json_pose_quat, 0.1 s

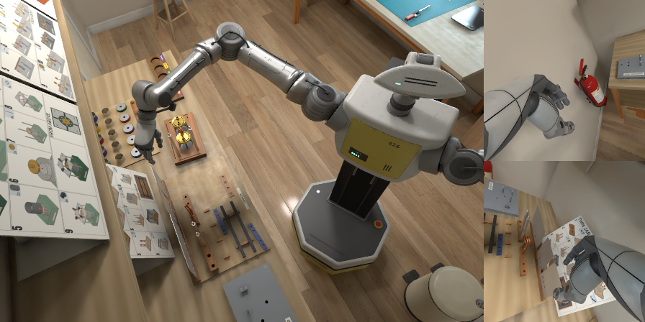R 523 -659 1125, 0 -1 -100, 95 32 0, 36, tips 13 15 134, 16 87 136, 7 47 80, -11 43 71. L 426 360 1255, 0 0 -100, -96 -26 0, 35, tips 14 -25 134, 26 -77 136, 7 -77 135, -11 -43 71. Base. Camera 799 19 2061, -38 -36 -85, -57 81 -8
{"right": {"position": [0.523, -0.659, 1.125], "rotation": [0.001, 0.585, 0.811, -0.003], "gripper": 0.036, "thumb": [0.013, 0.015, 0.134], "index": [0.016, 0.087, 0.136], "middle": [0.007, 0.047, 0.080], "ring": [-0.011, 0.043, 0.071]}, "left": {"position": [0.426, 0.360, 1.255], "rotation": [0.000, -0.795, 0.606, -0.002], "gripper": 0.035, "thumb": [0.014, -0.025, 0.134], "index": [0.026, -0.077, 0.136], "middle": [0.007, -0.077, 0.135], "ring": [-0.011, -0.043, 0.071]}, "base": [0.000, 0.000, 0.000]}

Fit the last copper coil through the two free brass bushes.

{"right": {"position": [0.540, -0.631, 1.125], "rotation": [0.003, 0.512, 0.859, 0.000], "ring": [-0.011, 0.043, 0.070]}, "left": {"index": [0.026, -0.076, 0.136]}}
